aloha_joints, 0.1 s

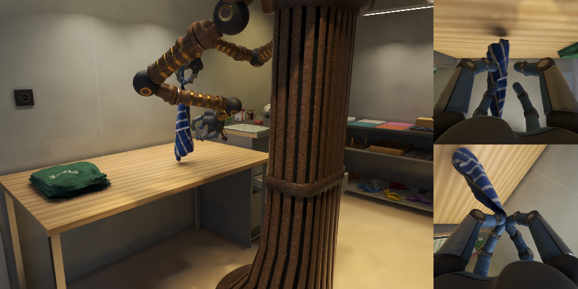R joints 33 77 -84 124 43 -100 92, 690 -40 1283, 62 0 -79, 77 -17 61, 1, tips 0 -13 173, 11 1 172, 0 8 171, -8 -2 171. L joints 23 62 -132 127 -7 -107 71, 512 0 1019, 83 0 -56, -39 71 -59, 56, tips 0 38 179, 38 0 179, 0 -38 179, -38 0 179. Torso joints 543. Base. Camera -670 1101 1319, 68 -70 -22, -72 -69 0
[0.406, 1.083, -2.299, 2.212, -0.129, -1.863, 1.244, 0.29, 0.000, 0.038, 0.179, 0.038, 0.000, 0.179, 0.000, -0.038, 0.179, -0.038, 0.000, 0.179, 0.572, 1.338, -1.458, 2.171, 0.757, -1.749, 1.604, 0.01, 0.000, -0.013, 0.173, 0.011, 0.001, 0.172, 0.000, 0.008, 0.171, -0.008, -0.002, 0.171, 0.543, 0.000, 0.000, 0.000]

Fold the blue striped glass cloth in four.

[0.395, 1.049, -2.274, 2.176, -0.116, -1.884, 1.247, 0.29, 0.000, 0.038, 0.179, 0.039, 0.000, 0.179, 0.000, -0.038, 0.179, -0.039, 0.000, 0.179, 0.559, 1.323, -1.465, 2.162, 0.757, -1.750, 1.610, 0.00, 0.000, 0.006, 0.160, -0.017, 0.000, 0.150, 0.000, -0.018, 0.150, 0.017, 0.000, 0.150, 0.543, 0.000, 0.000, 0.000]
